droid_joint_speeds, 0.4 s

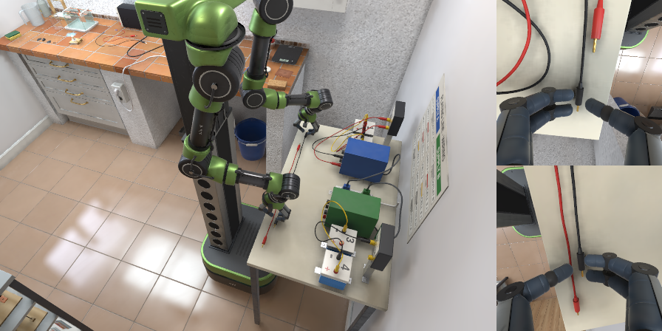R joints -12 -25 104 7 -112 13, 234 -176 28, 11 0 -99, 99 0 11, 15, tips 0 -17 130, 12 15 131, -12 15 130. L joints 32 -18 98 -21 -111 -35, 232 356 27, 5 0 -100, -100 1 -5, 15, tips 0 16 129, 12 -15 130, -12 -15 130. Torso joints 836. Base. Camera 418 -863 1180, -26 60 -76, 94 35 -4

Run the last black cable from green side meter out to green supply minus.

[0.00, 0.01, -0.02, 0.00, 0.00, 0.00, 0.88, 0.000, 0.000, 0.000, 0.000, 0.000, 0.000, 0.000, 0.000, 0.000, 0.00, 0.00, -0.01, 0.00, 0.01, 0.00, 0.88, 0.000, 0.000, 0.000, 0.000, 0.000, 0.000, 0.000, 0.000, 0.000, 0.000, 0.000, 0.000, 0.000]
